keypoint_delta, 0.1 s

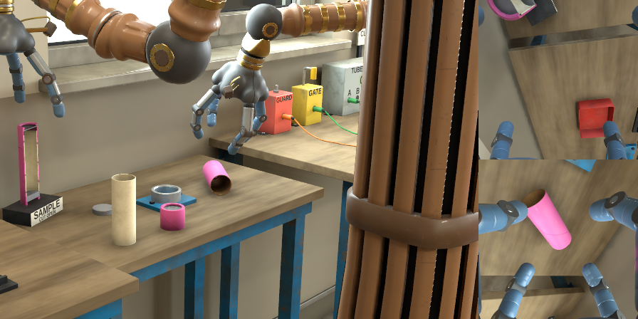R -23 454 1802, -30 94 19, -43 -31 85, 100, tips 0 -59 179, 60 0 179, 0 60 179, -60 0 179. L -446 341 1508, 0 100 0, 100 0 -4, 195, tips 0 110 179, 110 0 179, 0 -110 179, -110 0 179. Camera 602, 1 28 96, 100 -3 0

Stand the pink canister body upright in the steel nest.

R490512508535502502499507493t500500500i500500500m500501500r500500500 L500500499501500501501500501
